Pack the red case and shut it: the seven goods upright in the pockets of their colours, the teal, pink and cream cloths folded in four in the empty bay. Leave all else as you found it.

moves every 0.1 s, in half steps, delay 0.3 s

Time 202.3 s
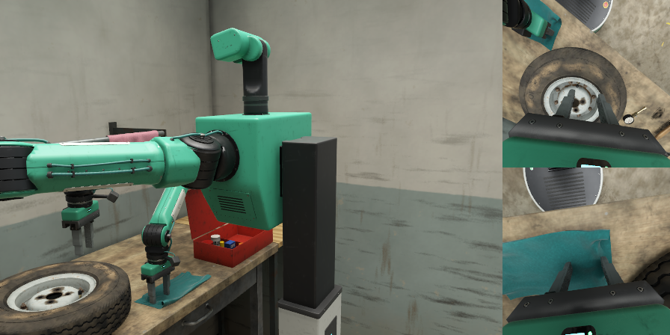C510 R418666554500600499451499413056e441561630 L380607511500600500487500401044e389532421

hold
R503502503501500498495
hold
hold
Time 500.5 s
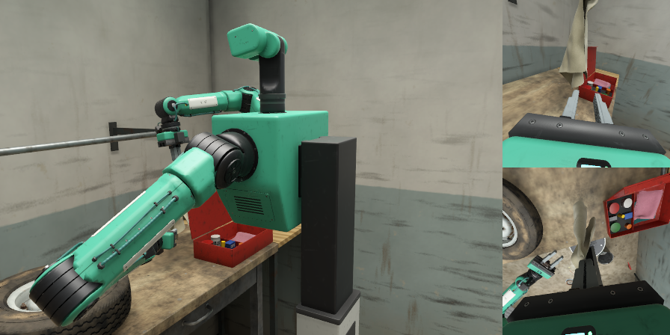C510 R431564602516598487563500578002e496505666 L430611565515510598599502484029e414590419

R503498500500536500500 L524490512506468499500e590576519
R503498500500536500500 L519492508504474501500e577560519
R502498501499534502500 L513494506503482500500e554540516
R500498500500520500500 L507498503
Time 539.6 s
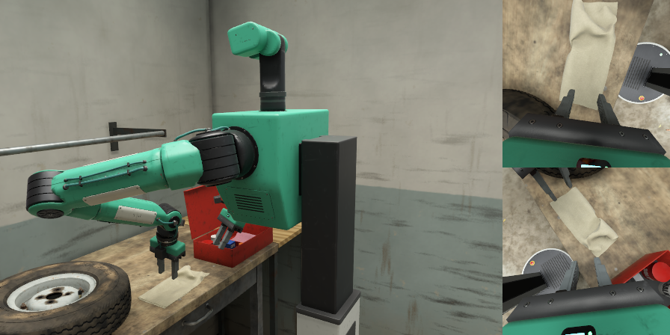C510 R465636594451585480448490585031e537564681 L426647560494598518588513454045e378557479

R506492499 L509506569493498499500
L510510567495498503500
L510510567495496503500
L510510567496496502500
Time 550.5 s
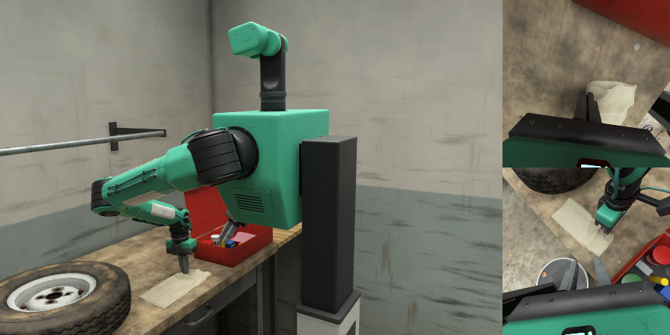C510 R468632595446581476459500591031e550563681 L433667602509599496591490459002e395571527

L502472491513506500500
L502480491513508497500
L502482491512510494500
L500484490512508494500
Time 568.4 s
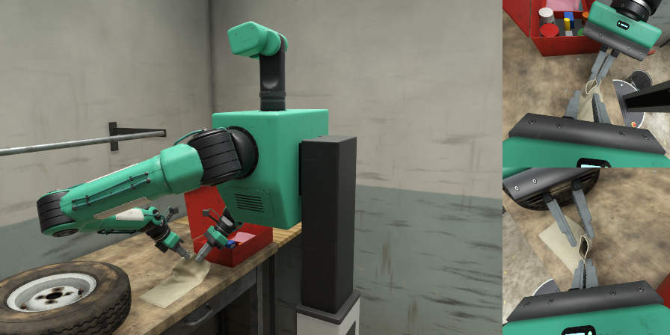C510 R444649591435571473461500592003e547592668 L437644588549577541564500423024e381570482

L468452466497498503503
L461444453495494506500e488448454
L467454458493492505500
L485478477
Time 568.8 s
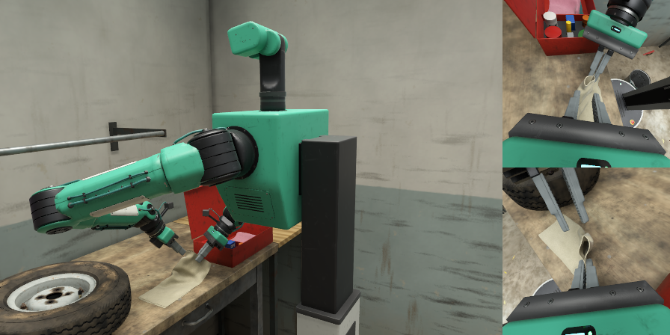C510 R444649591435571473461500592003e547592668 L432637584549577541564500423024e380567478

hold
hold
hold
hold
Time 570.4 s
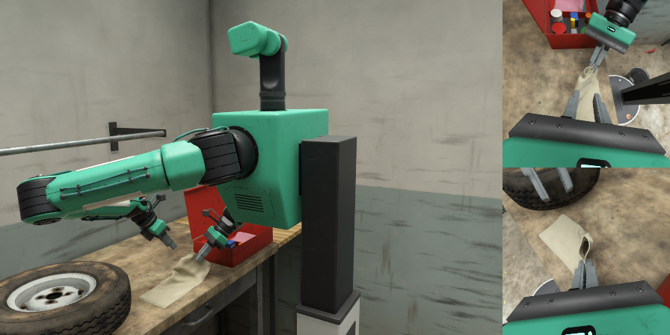C510 R444649591435571473461500592003e547592668 L427630577545580540567499426027e378558470

R500470487498508486500 L452438433488486511500
R498464483499508482500 L453440431488486511503
R497462485498508480500 L450440434488486511500e509444435
R497464487498508480500 L452442438490488510500
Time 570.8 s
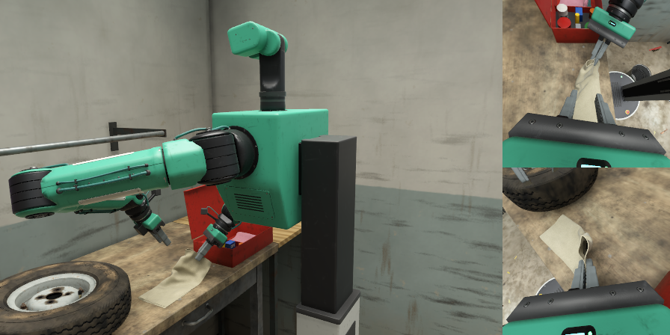C510 R444647591438574474464503593003e546591668 L421623570539584539571499430035e378553463

R499468494501506480500 L465452451491490508500
R501470496505504481500 L478466467493492505500
R500472497507502482500 L490482484
R498474499508502483500 L497494495499500502503
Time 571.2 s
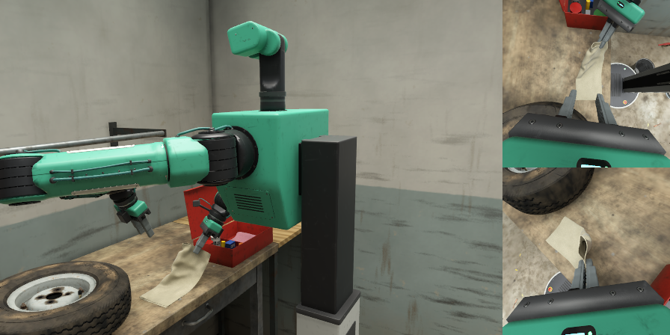C510 R444639588448582476470509595003e537590669 L411610556528589535578500437038e381542448

R497474500509502482500
R497474500508502481500 L503500500
R498474499508502481500e444478499
R500474500509502482500
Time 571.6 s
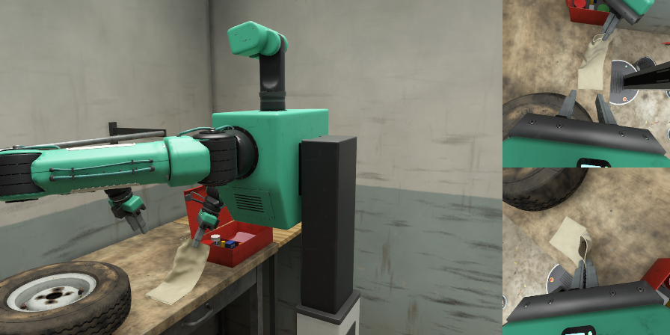C510 R443633587459589482473507596003e527588669 L408607553526591534579500439041e382539444

R500472500509500482500
R500472500507500482500
R500472500507502482500
R499474502509502482500
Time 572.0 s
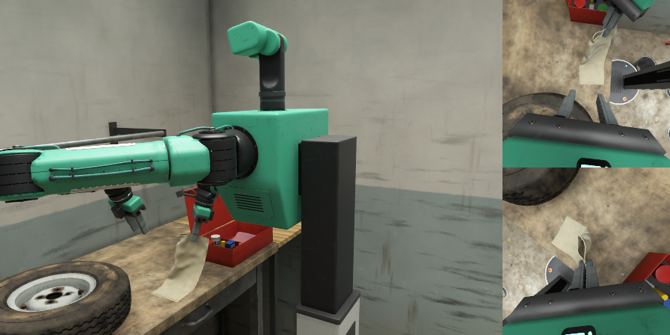C510 R442628587472595488475504597003e515584668 L408607553526591534579500439041e382539444

R499472502509502482500
R502470501508500483500 L503498500
R500462503507498485500
R500454503504496488500
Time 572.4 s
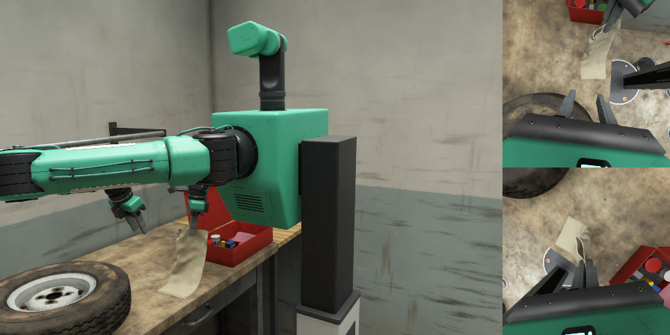C510 R442622588485599495476502597003e505580666 L408607553526591534579500439041e382539444

R501446506503494490500e469456503
R502444507503492493500e471436510
R502442507503490493500e474428513
R501442506502490491500e476422511
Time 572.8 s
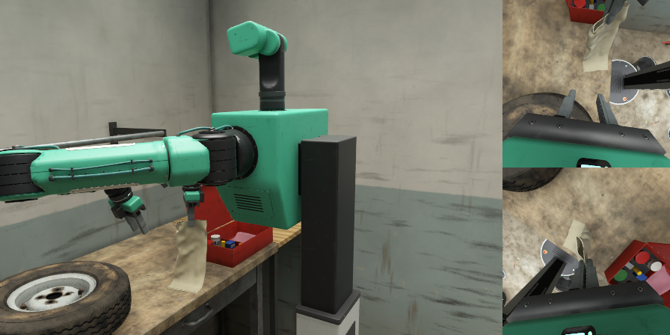C510 R441613588496600499474500596003e496575664 L408607553526591534579500439041e382539444

R501442506502492491500e481434508
R502442507502492494500e487434507
R505448509502488494500e489432504
R506456512502484494500e495448503
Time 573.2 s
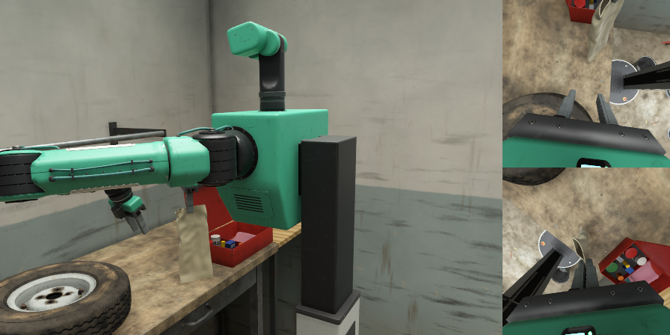C510 R441602590501600501468499595003e490560666 L408607553526591534579500439041e382539444

R504470511501474496500e501456506
R505484509501466498500e502458504
R507488508501464498500e503470505
R507488508501464498500e505484504 Le497500503
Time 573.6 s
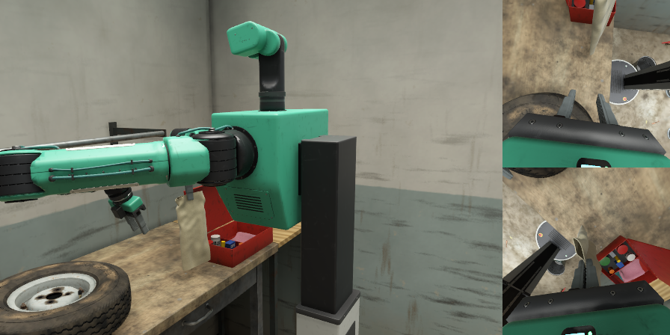C510 R441590592506600503457500590003e488546668 L408607553526591534579500439041e382539444

R505488509500464500500
R505488509500464500500
R508492509501464498500
R505490509503464500500
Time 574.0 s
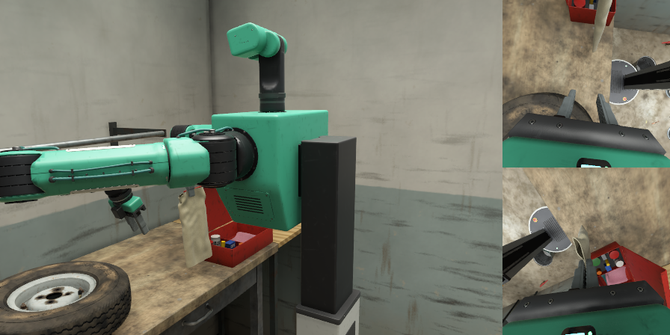C510 R442588593506600506437500577003e489540668 L408607553526591534579500439041e382539444

R505490509500464500500
R505490509500464500500
R507490511501464498500
R507490511501464498500
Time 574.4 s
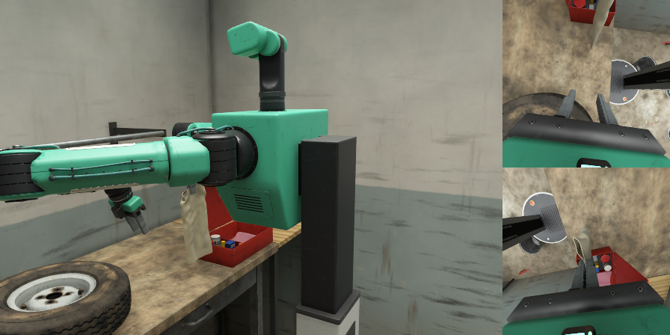C510 R442586595505600508418499557003e490538669 L408607553526591534579500439041e382539444

R507490511500464500500
R507492511502464501500
R507494511502464501500
R505494509501464498500
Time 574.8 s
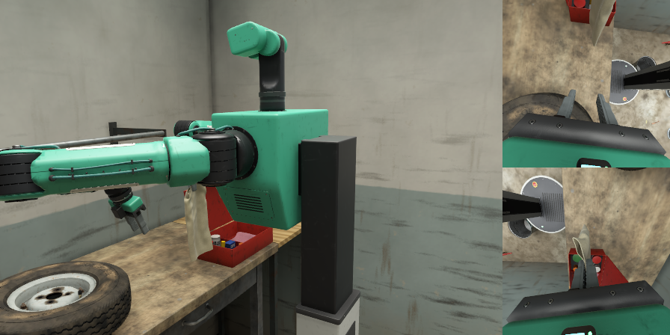C510 R443584598503600509404500529003e492537670 L408607553526591534579500439041e382539444

R505494509501464498500
R507494511500464500500
R507494511500464500500
R507496511500464500500
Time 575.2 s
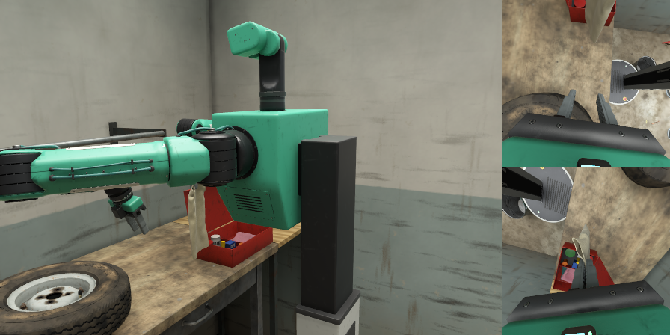C510 R444583600500599511400500502003e494537672 L408607553526591534579500439041e382539444

R507496511500464500500
R507498511500464500500
R508498509500464500500
R508498509500464500500
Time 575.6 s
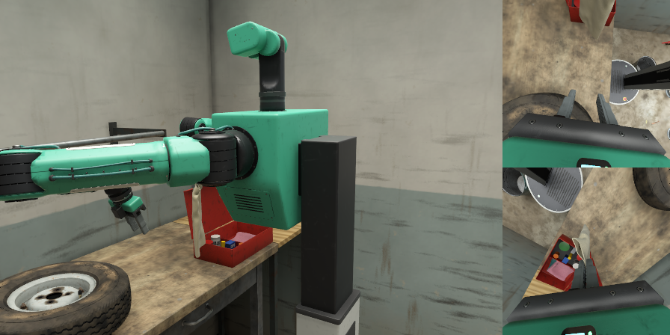C510 R445582603497599510403500475003e497537673 L408607553526591534579500439041e382539444

R507498511500464500500
R507498511500464500500e521496509
R507496511500464500500
R507496511500464500500
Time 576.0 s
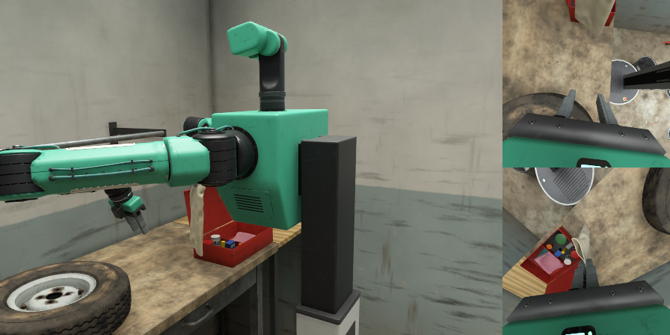C510 R446582605495599509414500449003e501537675 L408607553526591534579500439041e382539444

R508498509500464500500
R508498509500464500500
R507498508500472500500
R505498507500482500500
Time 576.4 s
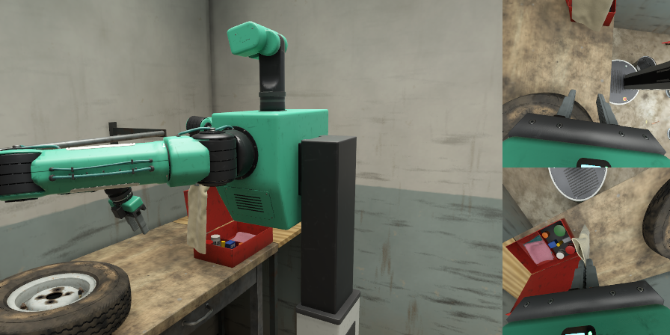C510 R447582607492599507431500427003e506537677 L408607553526591534579500439041e382539444

R503498503500490500500
hold
hold
hold
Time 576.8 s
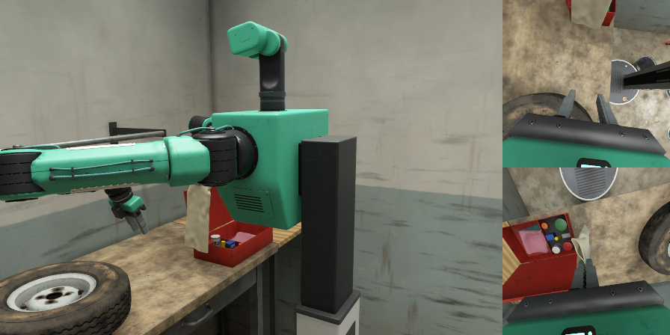C510 R447582609491599506446500416003e509537679 L408607553526591534579500439041e382539444

hold
hold
hold
hold
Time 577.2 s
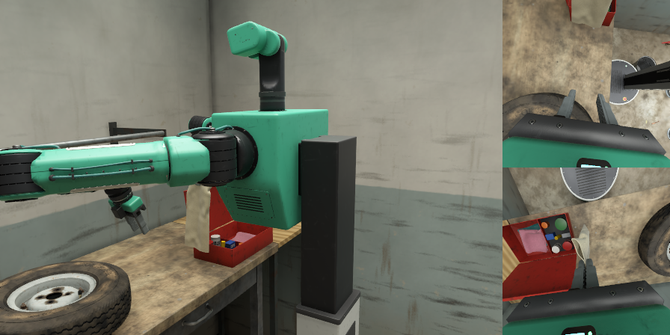C510 R447582609491599506446500416003e509537679 L408607553526591534579500439041e382539444

hold
hold
hold
hold
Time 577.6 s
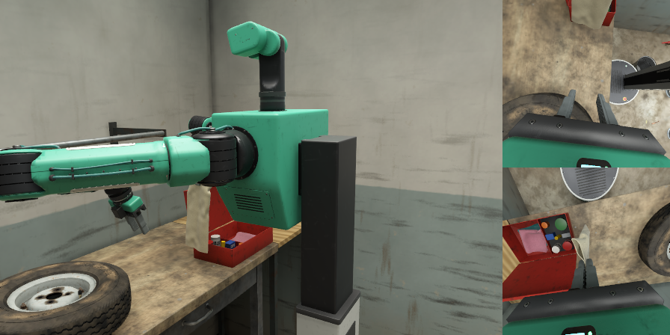C510 R447582609491599506446500416003e509537679 L408607553526591534579500439041e382539444

hold
hold
R508496509498500499500
R515492520497500497500
R523490532495500496500
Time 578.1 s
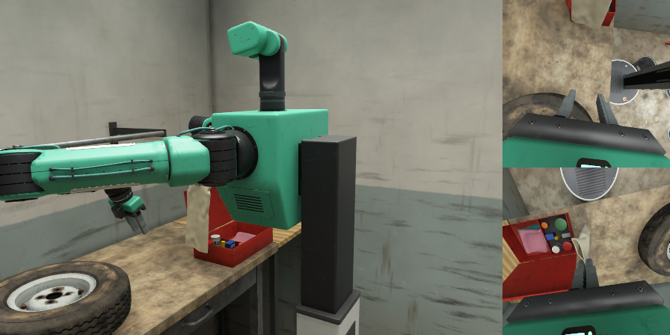C510 R447582609491599506446500416003e509537679 L408607553526591534579500439041e382539444

R527488540497500495500
R529488541497498495500
R527490543497498495500
R527494543497500495500
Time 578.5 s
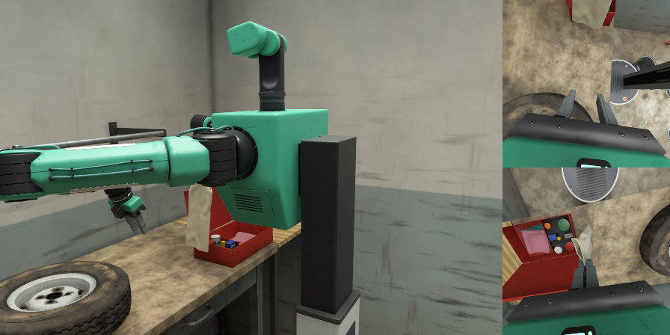C510 R449581612493600504446499416003e515537680 L408607553526591534579500439041e382539444

R527498543498500496500
R529500541500500497500
R529502541500500497500
R527504543498500496500e546496504
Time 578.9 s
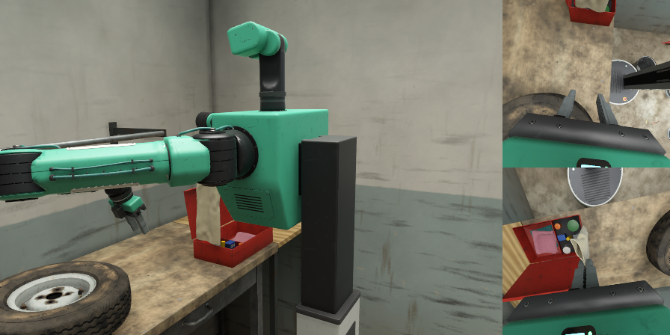C510 R455579623497600501446499416003e526537683 L408607553526591534579500439041e382539444

R527504543498500496500
R526502541
R525502539500500497500
R525504536
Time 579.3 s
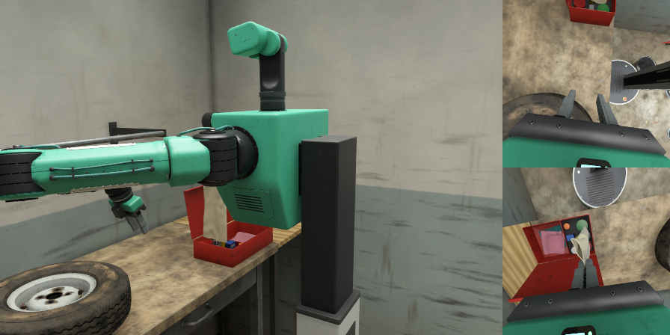C510 R461579632500600500446499416003e537538684 L408607553526591534579500439041e382539444

R525504533
R523504532
R523504532
R523506532
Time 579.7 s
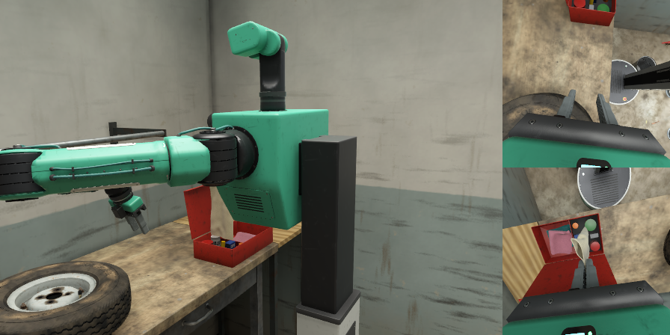C510 R466580641502600499446500416003e547538684 L408607553526591534579500439041e382539444

R523508529
R520512524
R515514520
R511514514
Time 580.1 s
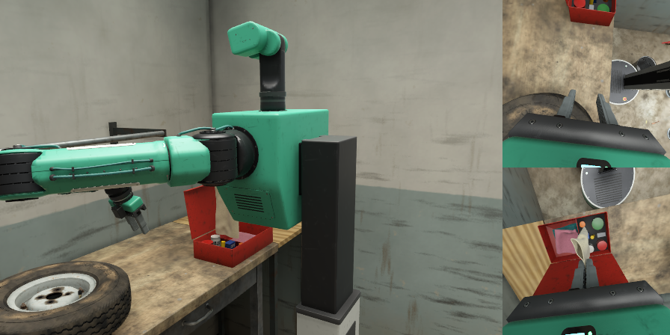C510 R471582649501600499446500416003e556539683 L408607553526591534579500439041e382539444

R511516512
R511518512
R511516512
R509512508
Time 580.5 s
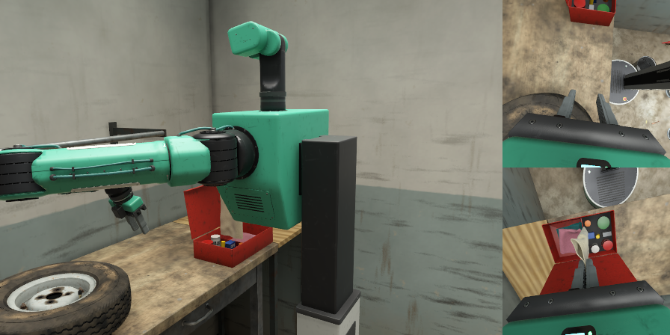C510 R474585654501600499446500416003e562539683 L408607553526591534579500439041e382539444

R506508505
hold
hold
hold
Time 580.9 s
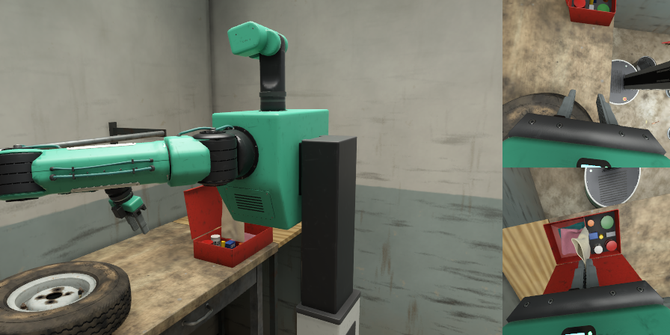C510 R476589657502600499446500416003e565540682 L408607553526591534579500439041e382539444

hold
hold
hold
hold
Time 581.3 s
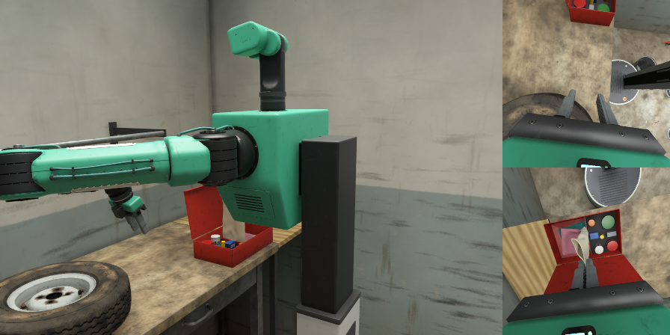C510 R476589657502600499446500416003e565540682 L408607553526591534579500439041e382539444

hold
hold
hold
hold
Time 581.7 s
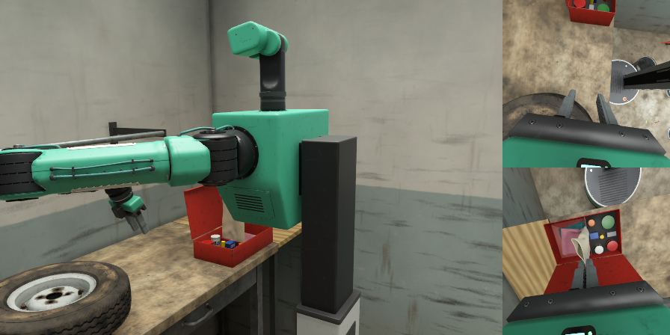C510 R476589657502600499446500416003e565540682 L408607553526591534579500439041e382539444

R503504500
R505510504
R506514505
R508518506500498500500
R508520509
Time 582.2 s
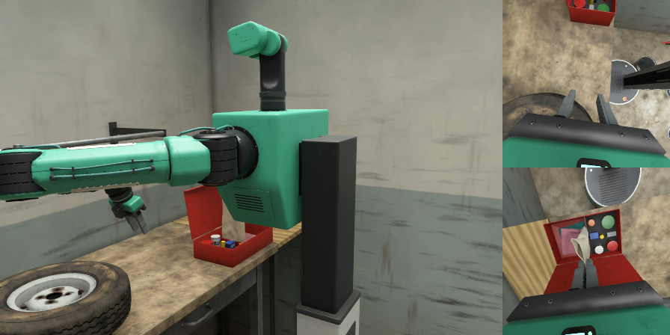C510 R476590657502600499446500416003e565540682 L408607553526591534579500439041e382539444

R510520510
R510518513
R513516516
R515516517
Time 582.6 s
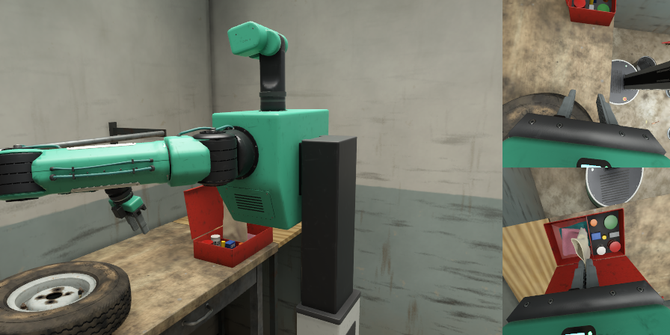C510 R477594659502600499447500415003e567541681 L408607553526591534579500439041e382539444

R515516517
R513516518
R513516518
R516516518
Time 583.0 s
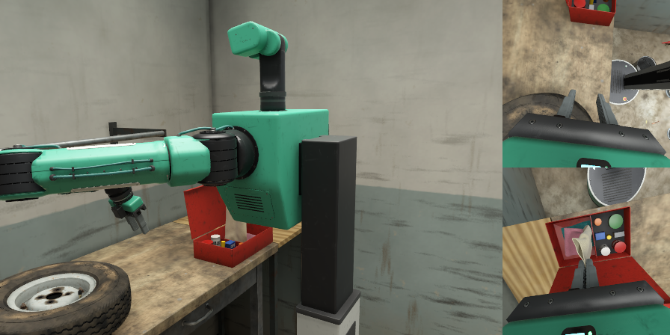C510 R479598663502600499447500415003e571542680 L408607553526591534579500439041e382539444

R516516518
R516518518
R515520520
R515520520
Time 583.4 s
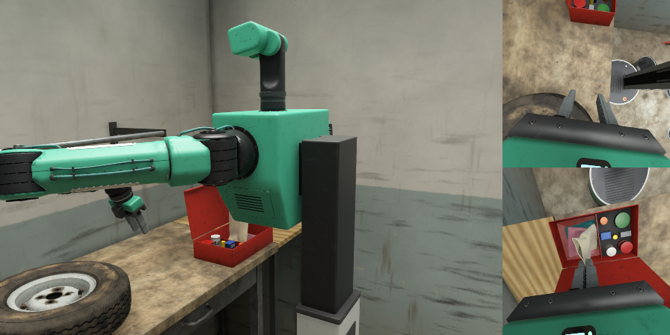C510 R482602667502600499447500415003e574542679 L408607553526591534579500439041e382539444

R516522521
R515522520
R516520518
R516520518
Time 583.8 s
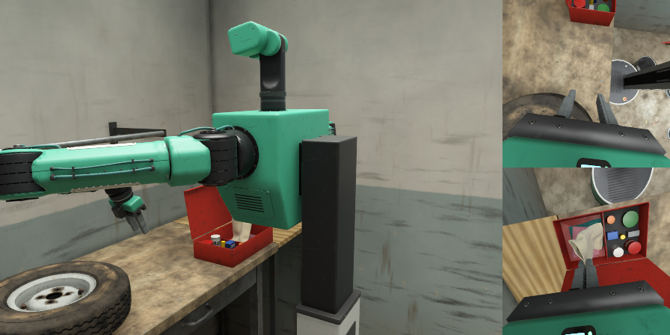C510 R485607672502600499447500415003e577542678 L408607553526591534579500439041e382539444

R515522520
R513522518
R515522517
R515524517
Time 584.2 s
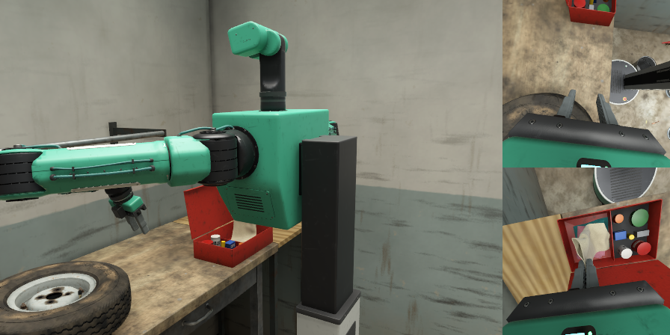C510 R488612677502600499447500415003e580542677 L408607553526591534579500439041e382539444

R513524516
R513524516
R513522516
R511518512
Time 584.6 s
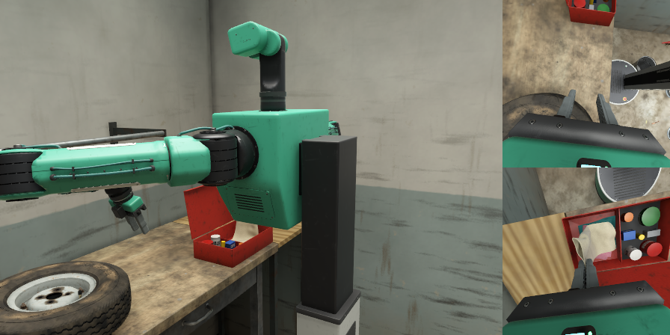C510 R491617681502600499447500415003e582543676 L408607553526591534579500439041e382539444

R507512508
R505504504
hold
hold
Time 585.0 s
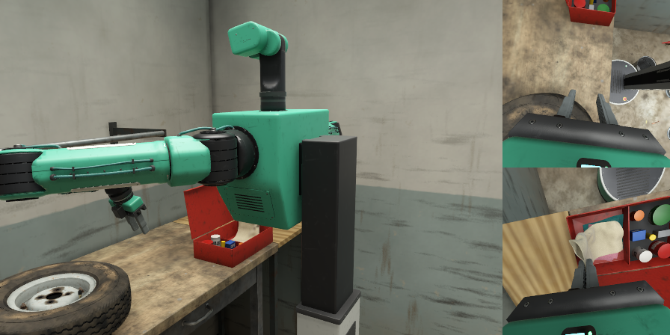C510 R494623685501600499447500415003e583543676 L408607553526591534579500439041e382539444

R501498496
hold
hold
hold
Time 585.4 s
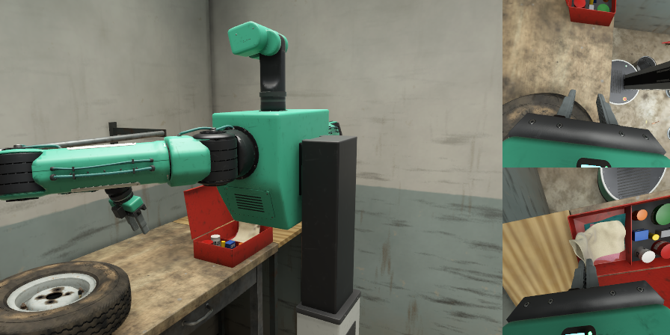C510 R494624686501600499447500415003e583543676 L408607553526591534579500439041e382539444

hold
hold
R500496497
hold
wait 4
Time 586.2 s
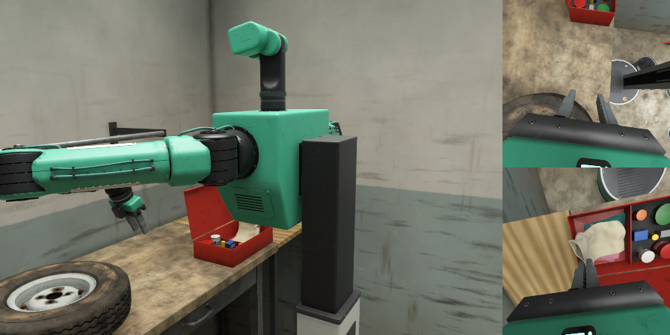C510 R494624686501600499447500415003e583543676 L408607553526591534579500439041e382539444

R499504494
R498512490
R496520486503498500500
R493526484504498498500
R491528482505500497500e476504511
R492526481507500498500e475508508
R492522481508498499500e477512507
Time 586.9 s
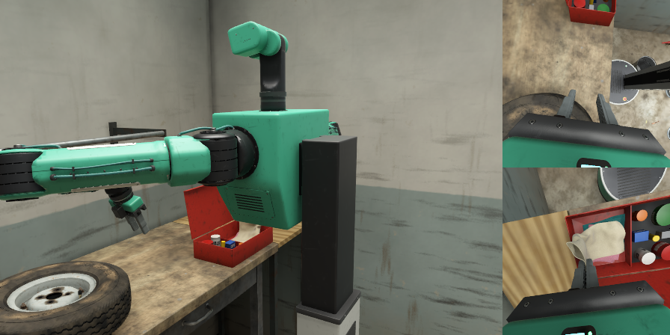C510 R493627684502600500447501415003e581544676 L408607553526591534579500439041e382539444

R494524479508498496500
R491522482508498496500
R489522481510498498500
R491524480510498498500
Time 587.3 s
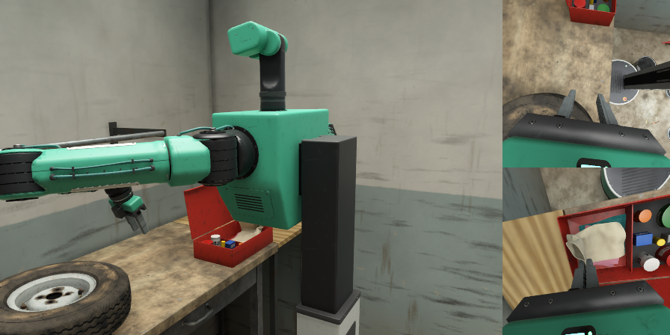C510 R491633681504600504448506415003e577546678 L408607553526591534579500439041e382539444

R492522478509498495500
R491520480508498493500
R489520478509498495500
R489522478508498496500
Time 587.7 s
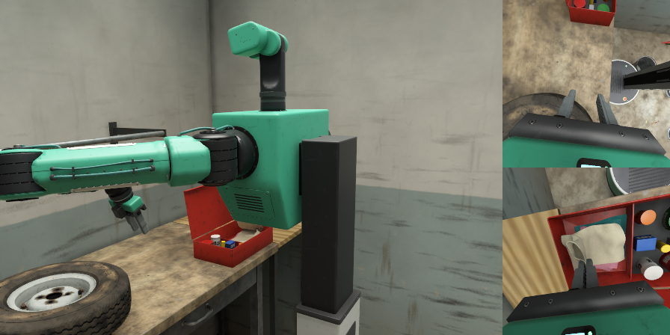C510 R489639677506599511449512415003e572549679 L408607553526591534579500439041e382539444

R489522478508498496500
R491520480507498495500
R492518481507498495500
R491518482508498496500
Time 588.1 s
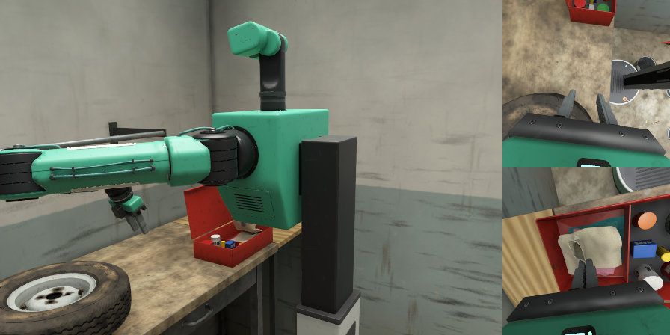C510 R487644673510598517451520415003e565553681 L408607553526591534579500439041e382539444

R491518482507498498500
R493516484505498497500
R495514483
R494514485504500498500
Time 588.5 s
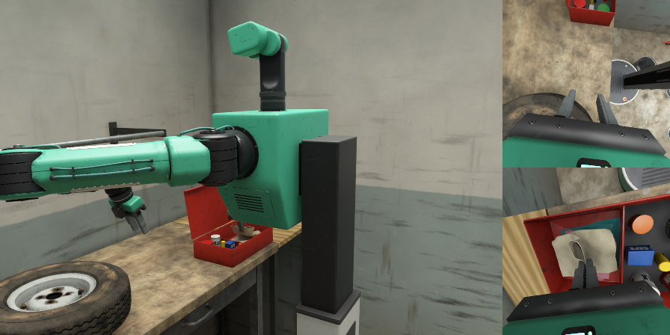C510 R484648669513597523452526416003e559557681 L408607553526591534579500439041e382539444

R494512488
R495508491
R498506493
hold
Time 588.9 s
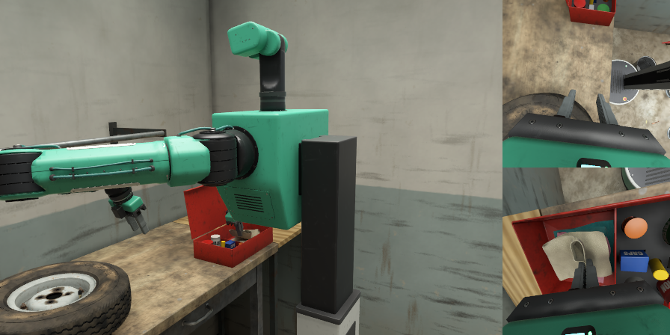C510 R483652666514596526454530417003e554560681 L408607553526591534579500439041e382539444

hold
hold
hold
hold
